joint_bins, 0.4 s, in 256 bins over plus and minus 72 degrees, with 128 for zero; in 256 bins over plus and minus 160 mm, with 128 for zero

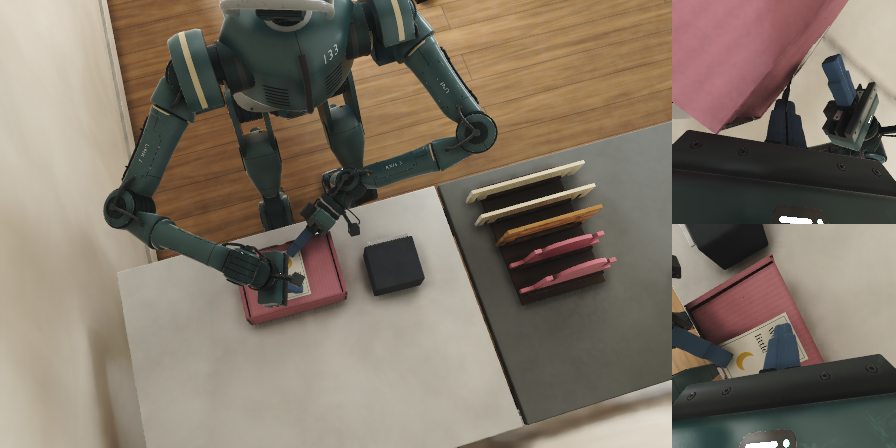R joints 62 45 -57 100 -97 79 -25, 507 -150 122, 16 43 -89, 95 -32 2, 0. L joints 79 21 -114 112 -25 -35 38, 416 -133 107, 46 -85 -26, 46 -2 89, 0. Torso joints 363. Base. Camera 787 -150 1381, -30 10 -95, 32 95 0

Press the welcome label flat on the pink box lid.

127 129 128 129 128 127 128 0 128 128 128 129 128 128 128 0 128 128 128 128
